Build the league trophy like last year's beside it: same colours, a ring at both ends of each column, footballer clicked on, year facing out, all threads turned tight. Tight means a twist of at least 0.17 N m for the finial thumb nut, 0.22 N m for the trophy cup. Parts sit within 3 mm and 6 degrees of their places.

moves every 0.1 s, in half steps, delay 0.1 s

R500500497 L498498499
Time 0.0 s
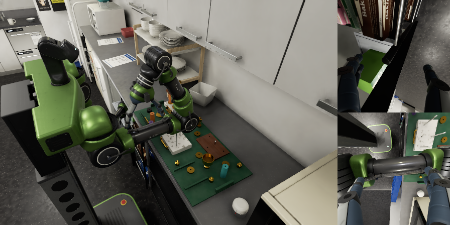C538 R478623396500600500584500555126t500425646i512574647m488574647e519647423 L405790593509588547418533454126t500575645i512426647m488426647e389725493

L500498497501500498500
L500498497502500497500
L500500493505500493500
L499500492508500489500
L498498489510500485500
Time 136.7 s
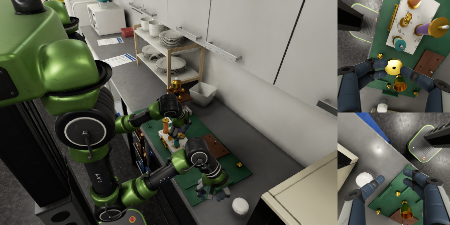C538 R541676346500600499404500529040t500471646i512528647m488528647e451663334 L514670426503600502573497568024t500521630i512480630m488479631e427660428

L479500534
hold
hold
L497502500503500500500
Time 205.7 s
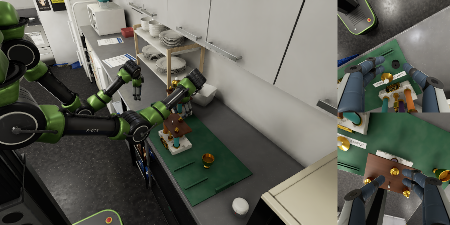C538 R516662453500600500579500439035t500473645i512526647m488526647e467625385 L452676515500600500509500600039t500528645i512472647m488472646e387657452

Ri500495500m500495500
Rt500501500i500499500m500499500
Rt500509498i500493498m500493498
Rt500501500i500499500m500499500
Rt500508498i500493498m500493498
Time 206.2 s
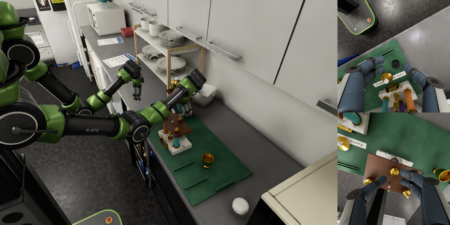C538 R516662453500600500579500439022t500480644i512519646m488519646e467625385 L452676515500600500509500600039t500528645i512472647m488472646e387657452

Rt500498501i500502501m500502501
R500508497500498500500
R500534497500490500500i500503501
R498554496500478500500t500498501
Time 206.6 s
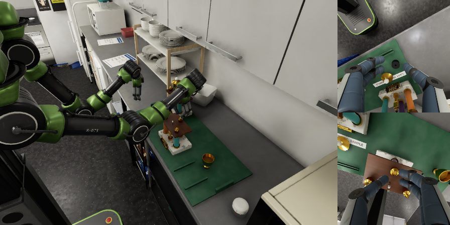C538 R516664453500600500580500440023t500480645i512520646m488520646e467625385 L452676515500600500509500600039t500528645i512472647m488472646e387657452

R498556496500458500500
R498540496500450500500
R497520498500462500500
hold
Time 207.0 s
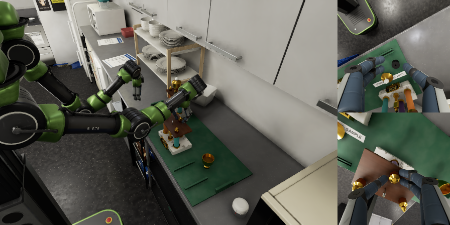C538 R516672453500600500592500462025t500478646i512520646m488520647e469621387 L453676515500600500509500600039t500528645i512472647m488472646e387657452

hold
hold
hold
R499496494501502498500t500503500i500498500m500497500
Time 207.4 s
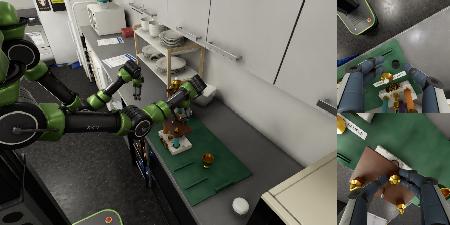C538 R516672453500600500593500463024t500478646i512520646m488520647e469621388 L452676515500600500509500600039t500528645i512472647m488472646e387657452

R499498494501504498500t500505500i500495500m500495500
Rt500505500m500495500
R498498496500510500500t500505500i500495500m500495500
R498498496500550500500t500500499i500495500m500499500
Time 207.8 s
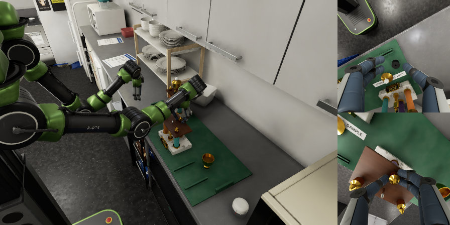C538 R516672453500600500592500461017t500482646i512516647m488516647e468622387 L452676515500600500509500600039t500528645i512472647m488472646e387657452

R500500497500594500500t500504498i500498499m500497499
R500500497500630500500t500509497i500496498m500494498
R498498496503644500500t500513495i500494497m500490496
R498496496503648500500t500513495
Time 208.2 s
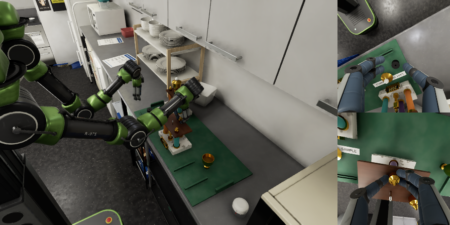C538 R517672453501600499542499409015t500483645i512514646m488515647e462633381 L452676515500600500509500600039t500528645i512472647m488472646e387657452

R498496496503650500500i500494498
R500496497503650500500
R500496497503642500500
R500496497502602497500
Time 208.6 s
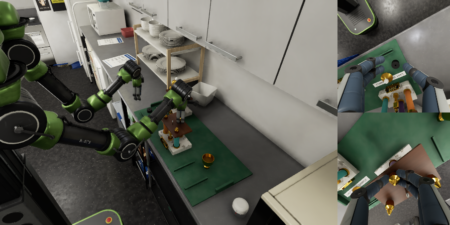C538 R517672453499600499470499405014t500483645i512514646m488515646e453641377 L453676515500600500509500600039t500528645i512472647m488472646e387657452

R500494497502556497500
hold
hold
hold
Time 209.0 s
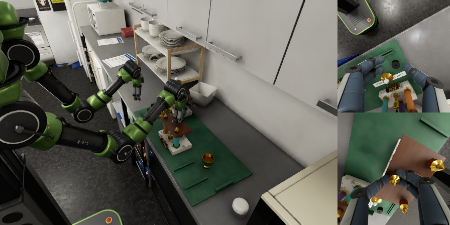C538 R517672453500600500447500415014t500483645i512514646m488516646e451643377 L453676515500600500509500600039t500528645i512472647m488472646e387657452

hold
hold
hold
R498492496
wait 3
R498494496500498500500t500506498i500497499m500495498
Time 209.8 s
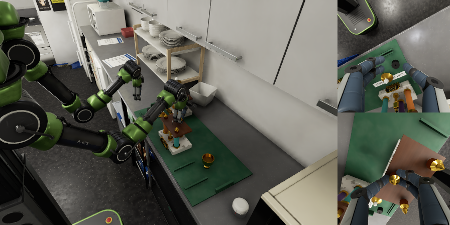C538 R517672453500600500448500415014t500483645i512514646m488516646e451643377 L453676515500600500509500600039t500528645i512472647m488472646e387657452

R498494496500488500500t500499500i500499500m500499500
R498494496500448500500t500498500i500501500m500501500
R497494498500404500500t500498500i500502500m500502500
R497496498500370500500
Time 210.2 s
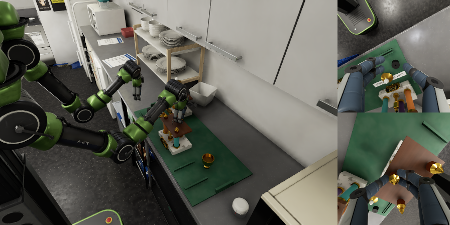C538 R517671453501600499478499402019t500480645i512516647m488517647e453642377 L452676515500600500509500600039t500528645i512472647m488472646e387657452

R497500498500356500500
R500500497502352501500m500501500
R498498499502350501500
R498496499500350503500t500501499
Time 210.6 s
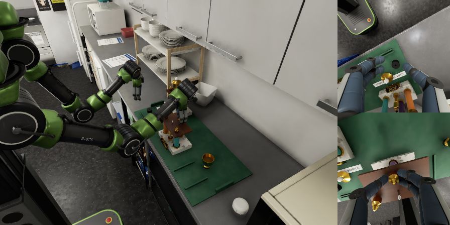C538 R517672453501600499550499413021t500480645i512517646m488518647e462633381 L453676515500600500509500600039t500528645i512472647m488472646e387657452

R497496498500358503500
R495496497500398503500
R493496495502444501500
hold
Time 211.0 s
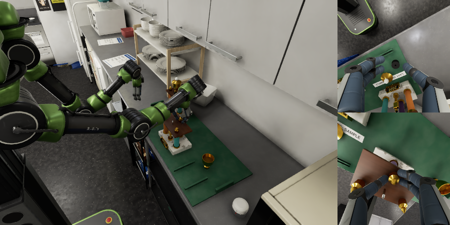C538 R516671453500600500592500461020t500480645i512517646m488518647e469622387 L452676515500600500509500600039t500528645i512472647m488472646e387657452

hold
hold
hold
hold
hold
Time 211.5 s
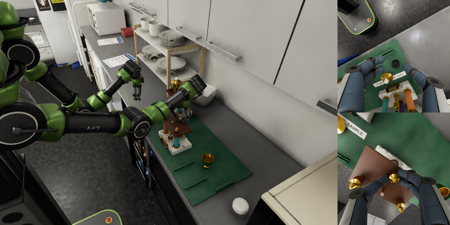C538 R516671453501600500593500463020t500481645i512517647m488518647e469622387 L452676515500600500509500600039t500528645i512472647m488472646e387657452

R500500497i500500499
R500502497
hold
hold
hold
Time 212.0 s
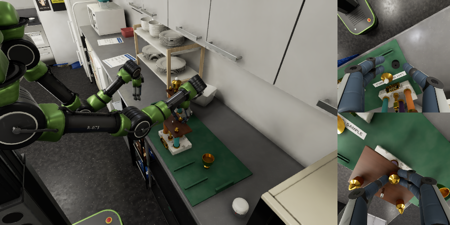C538 R516672453501600500593500463020t500480645i512517646m488518647e469621387 L452676515500600500509500600039t500528645i512472647m488472646e387657452

R497498498500502500500t500498501i500498501m500496500
R497498498500504500500i500497501m500495500
Rm500495500
R498498496500510500500i500495500m500499499
R498498496500548500500t500503499i500498499m500497499
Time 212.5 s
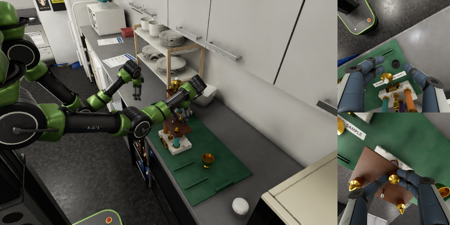C538 R516672453501600500592499461019t500479645i512515647m488516647e468622387 L453676515500600500509500600039t500528645i512472647m488472646e387657452

R497500498500594500500t500508498i500495498m500494498
R497498498502630501500t500512496i500493497m500491497
R497498498503644500500m500490496
R497496498503648500500t500510496i500492497m500489496
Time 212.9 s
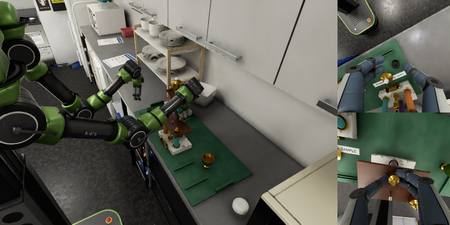C538 R517672453500600499542499409014t500482645i512513646m488514646e462633381 L452676515500600500509500600039t500528645i512472647m488472646e387657452

R497496498503650500500
R498496499503650500500m500490497
R498496499503642500500
R498496499502602497500
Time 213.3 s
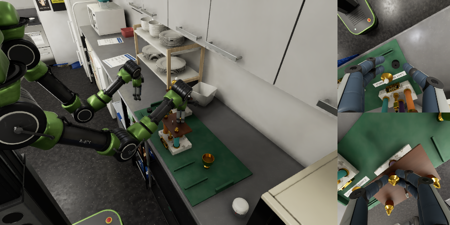C538 R517672453499600499461499408014t500482644i512512646m488514646e453641377 L453676515500600500509500600039t500528645i512472647m488472646e387657452

R498494499502556497500
hold
hold
Rt500508497i500494498m500492497
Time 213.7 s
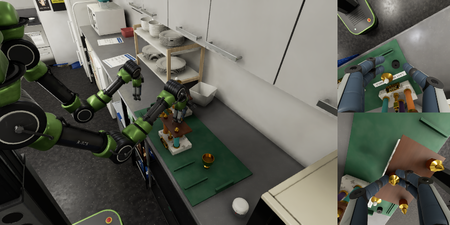C538 R517672453500600500448500415014t500482644i512512646m488514647e451643377 L453676515500600500509500600039t500528645i512472647m488472646e387657452

Rt500507498i500495498
R498496499t500503499i500498499m500496499
R498496499500496500500t500501500i500499500m500499500
R498496499500470500500t500499500i500501500m500501500
R497498498500426500500t500498500i500501500m500502500
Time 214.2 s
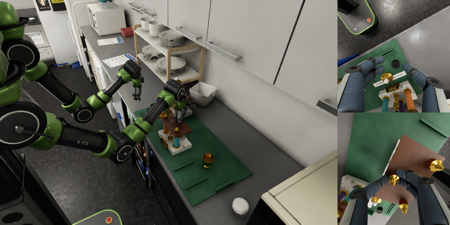C538 R517672453500600500451500413017t500481645i512514647m488516647e451643377 L452676515500600500509500600039t500528645i512472647m488472646e387657452

R497498498500384500500i500501499
R497498498500362500500
R498498499500352500500
R498498499502350501500
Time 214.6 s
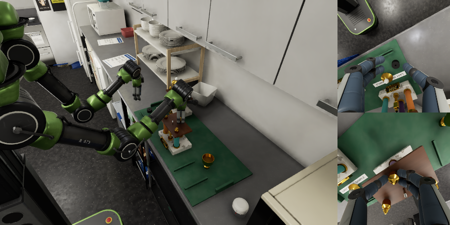C538 R516672453501600499520499402020t500479645i512516646m488517647e458638378 L452676515500600500509500600039t500528645i512472647m488472646e387657452

R498498499502350501500
R498496499502350501500i500499500
R496496499502376501500
R494494498500422503500
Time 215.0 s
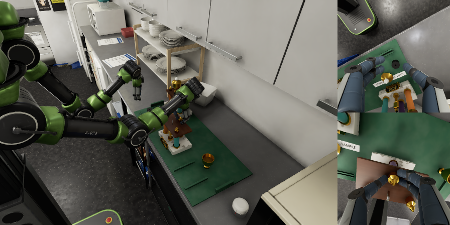C538 R517672453501600500589499455020t500479645i512515646m488517647e467625385 L453676515500600500509500600039t500528645i512472647m488472646e387657452

R495496497500464503500
Rt500503500
hold
Rm500499499
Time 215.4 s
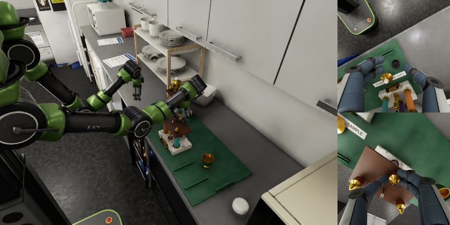C538 R516672453500600500593500463018t500481645i512516646m488517647e469621387 L452676515500600500509500600039t500528645i512472647m488472646e387657452

Rt500499500i500501500m500494499
R498498496500504500500
Rt500501500i500499500m500499500
R497498498500504500500t500506499i500496499m500496498
R497498498500510500500
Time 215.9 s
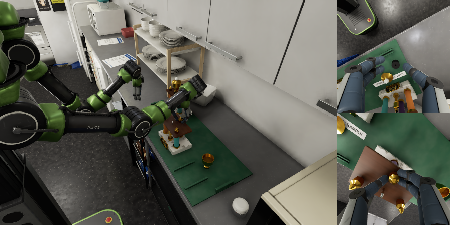C538 R516672453500600500592500462018t500481645i512516646m488516647e469621387 L453676515500600500509500600039t500528645i512472647m488472646e387657452

R497500498501550498500i500496499
R500500497501594498500t500505498i500495498m500494498
R500498497501630498500t500506497i500494498
R500498497500644500500t500508497m500493497
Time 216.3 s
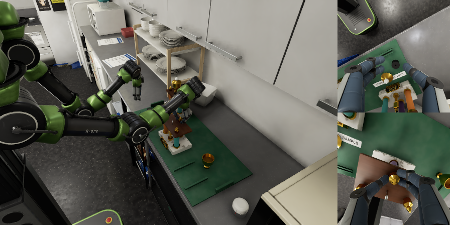C538 R516672453501600499569499427016t500482645i512514646m488515646e465630383 L452676515500600500509500600039t500528645i512472647m488472646e387657452

R500498497502650501500t500509497i500494498m500492497
R500498497503650500500t500508498i500495499m500494498
R500498497503650500500t500509497i500494498m500493498
R500496497504642498500t500510496m500492497
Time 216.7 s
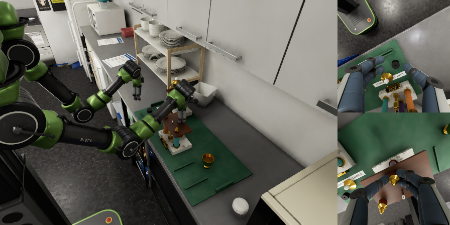C538 R517672453500600499490499401015t500482645i512514646m488515646e455640377 L452676515500600500509500600039t500528645i512472647m488472646e387657452

R498496499504602498500t500511496
hold
R500496497501520498500t500506498i500496499m500495498
hold
